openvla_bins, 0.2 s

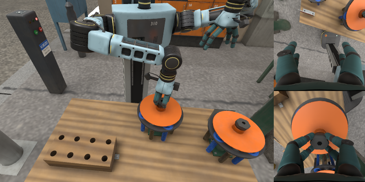R 113 47 637, -2 72 69, 44 -61 66, 23, tips 19 -19 130, 19 20 130, -19 20 131, -19 -19 131. L 355 -207 630, -2 72 69, -98 12 -16, 112, tips 19 66 131, 19 -66 131, -19 -66 131, -19 66 131. Base. Camera 1441, 2 -72 -69

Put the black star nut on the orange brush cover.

128 128 128 126 190 185 18 128 128 128 128 128 128 128 128 128 128 128 128 128 128 128 128 128 128 255 128 128 128 128 128 128 128 128 128 128 128 128 128 128 128
